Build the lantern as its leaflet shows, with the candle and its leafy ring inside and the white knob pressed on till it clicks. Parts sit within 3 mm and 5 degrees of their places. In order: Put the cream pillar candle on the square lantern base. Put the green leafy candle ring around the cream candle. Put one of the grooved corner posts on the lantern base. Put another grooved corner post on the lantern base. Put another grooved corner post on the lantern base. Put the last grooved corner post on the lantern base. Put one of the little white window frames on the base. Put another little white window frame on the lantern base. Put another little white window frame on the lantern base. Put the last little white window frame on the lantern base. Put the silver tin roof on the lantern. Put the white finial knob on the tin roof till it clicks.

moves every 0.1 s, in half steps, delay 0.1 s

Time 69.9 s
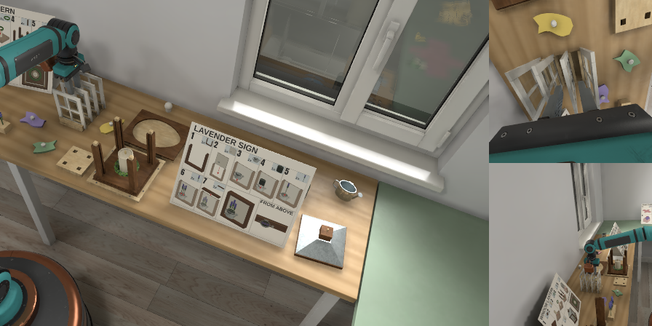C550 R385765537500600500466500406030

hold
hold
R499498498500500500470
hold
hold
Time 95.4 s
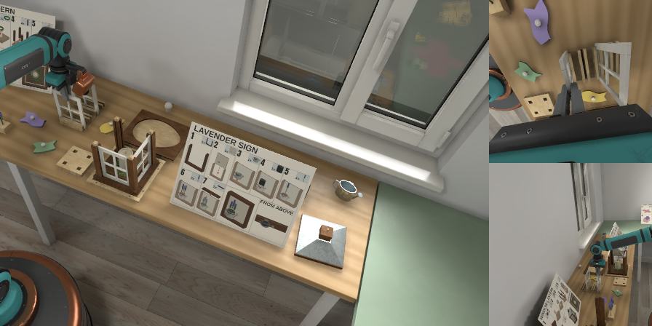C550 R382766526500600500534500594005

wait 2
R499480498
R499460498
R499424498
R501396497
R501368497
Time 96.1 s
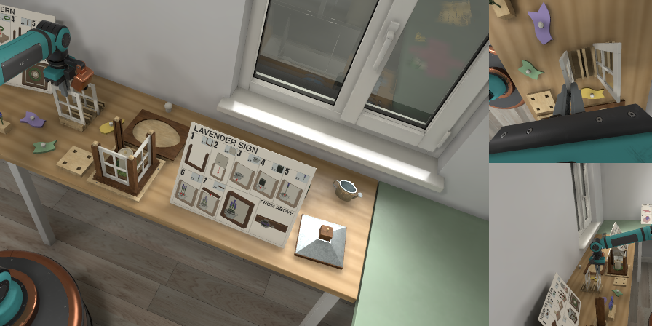C550 R382758526500600500534500594005

R504352494
R521348486
R542354474
R573376456
R598402443
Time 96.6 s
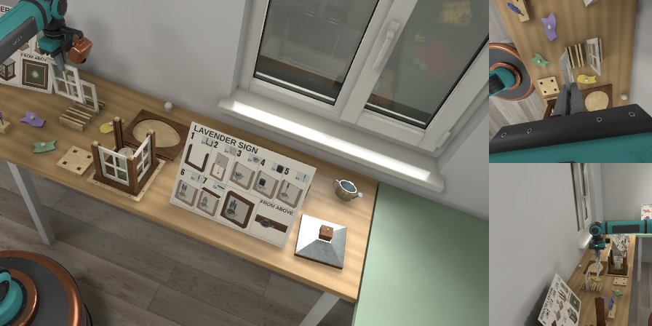C550 R388725523500600500534500594005

R620430431
R630450425
R636462423
R638466422
R638468422
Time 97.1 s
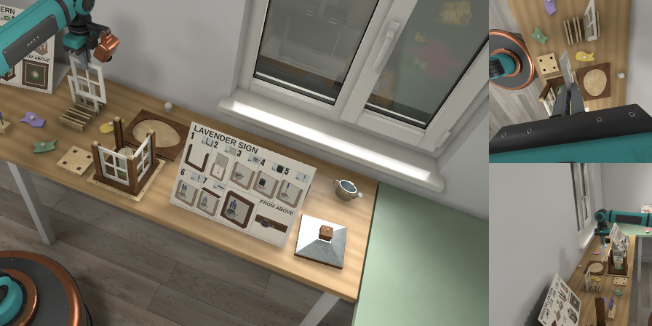C550 R412714509499600500534500594005

R636468423
R632470424
R623476430
R598500443
R572526457
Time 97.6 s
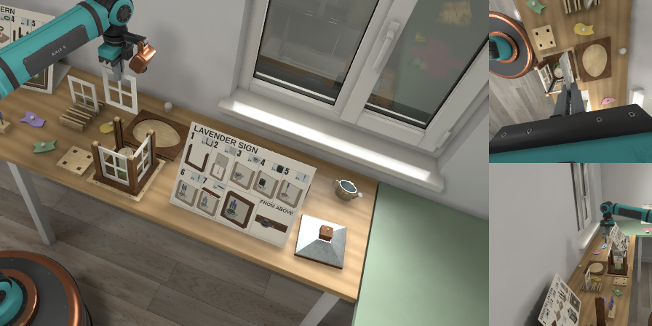C550 R440708494499600500534500594005

R540544475
R517544488
R502528495
R497512499
hold
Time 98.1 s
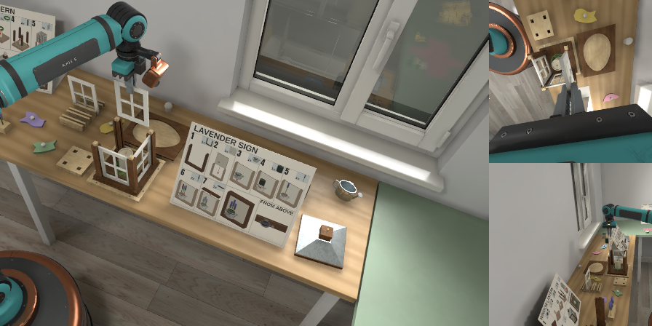C550 R447716490500600500534500594005

R497498499
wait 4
R496496499
hold
hold
hold
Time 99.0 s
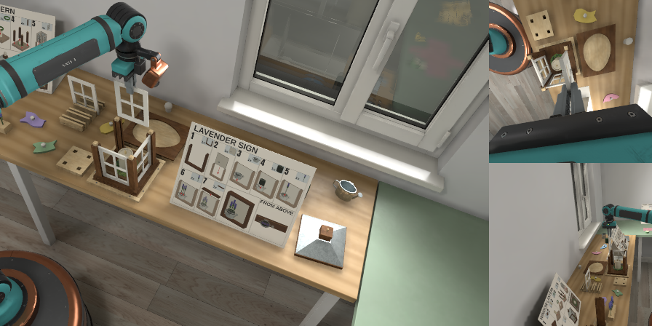C550 R447716490500600500534500594005

R497506499
R497516499
R497522499
R497522499
R497520499
R497518499
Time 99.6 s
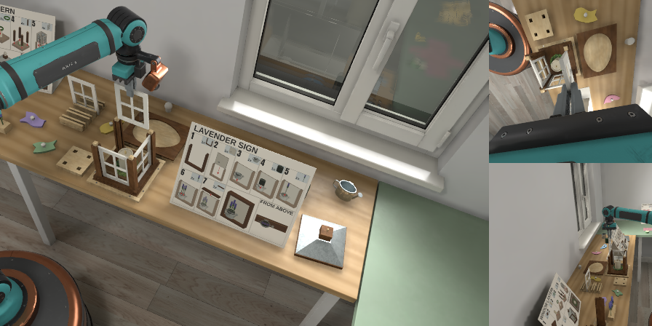C550 R447720490500600500534500594005

R497518497
R497516497
R497510499
hold
hold
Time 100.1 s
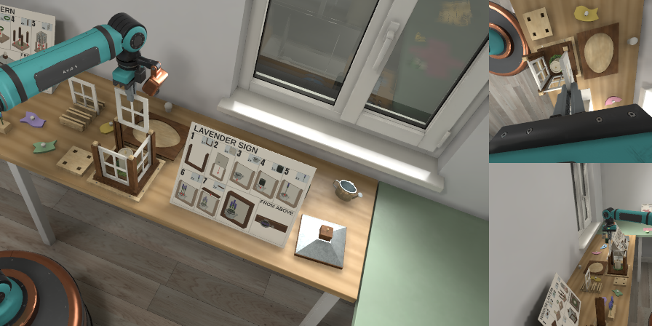C550 R447724490500600500534500594005

hold
R497510497
R497528499
R497550499
R497568499
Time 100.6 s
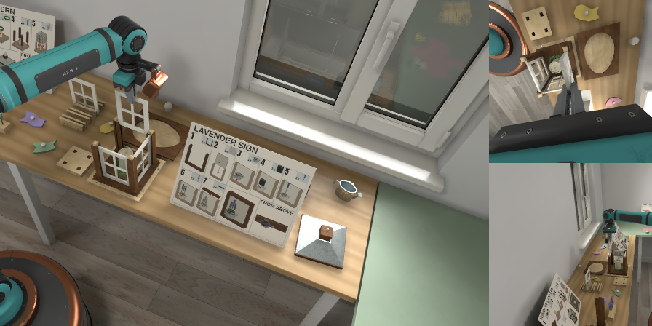C550 R447728490500600500534500594005

R497578499
R497582497
R497584497
R497582497
R497580499
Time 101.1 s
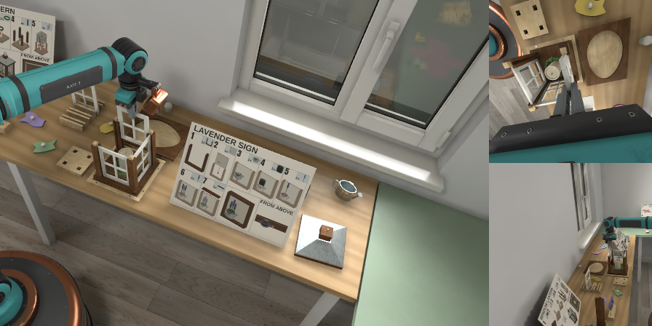C550 R447745490500600500534500594005

R497574499
R497558499
R499542498
R497528499
R497520499
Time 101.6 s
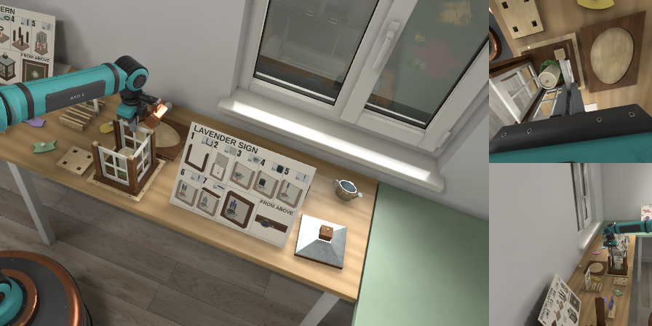C550 R447759490500600500534500594005

R497512499
hold
hold
R499498498500500500521
hold
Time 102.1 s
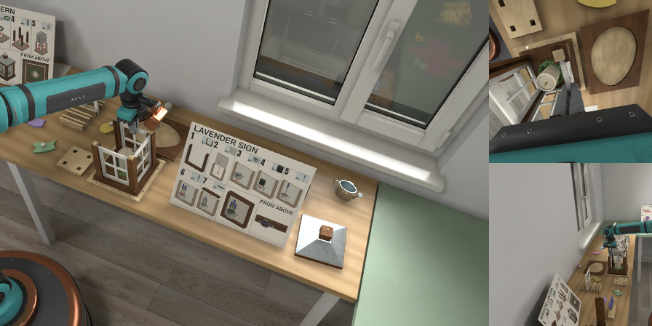C550 R447761490500600500534500594016

R497498499
hold
hold
hold
R497480499
R497460499
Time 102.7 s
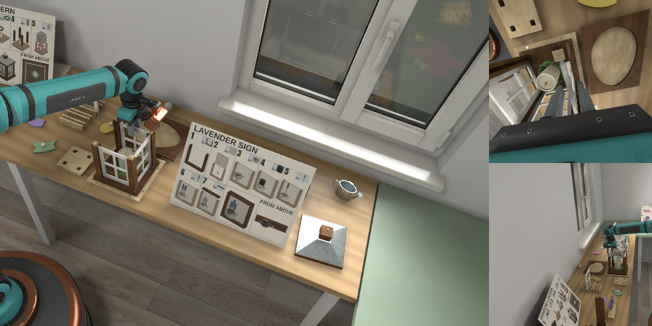C550 R447761490500600500534500594026

R492428503
R483410512
R462418535
R438442559500500500504
R413476583
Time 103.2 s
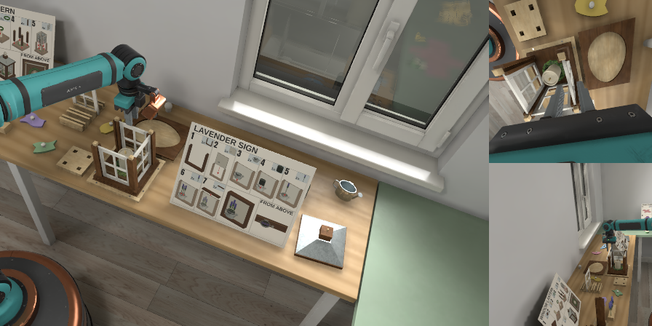C550 R444748492500600500534500594026

R395498598
R386508607
R383512611
R383516611
R383516611
